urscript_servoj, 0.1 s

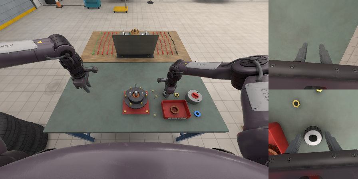R joints 89 32 -127 71 -54 10 -133, 551 -261 23, 0 0 -100, 100 -8 0, 62. L joints 116 52 -126 103 -72 12 -127, 479 287 193, 0 0 -100, -100 -9 0, 30. Torso joints 785. Base. Head 0 55. Camera 129 0 684, 57 0 -82, 0 -100 0
servoj([1.5509, 0.5552, -2.2093, 1.2318, -0.9444, 0.1815, -2.3141]) # right
rq_move(111) # right
servoj([2.0223, 0.9104, -2.2011, 1.7995, -1.2504, 0.2009, -2.2167]) # left
rq_move(185) # left
set_torso([0.785])
set_base([0.000, 0.000, 0.0000])
set_head([-0.0011, 0.9610])

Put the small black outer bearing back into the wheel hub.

servoj([1.5508, 0.5516, -2.2093, 1.2290, -0.9476, 0.1849, -2.3140]) # right
rq_move(199) # right
set_base([0.000, 0.000, 0.0002])
set_head([0.0009, 0.9618])
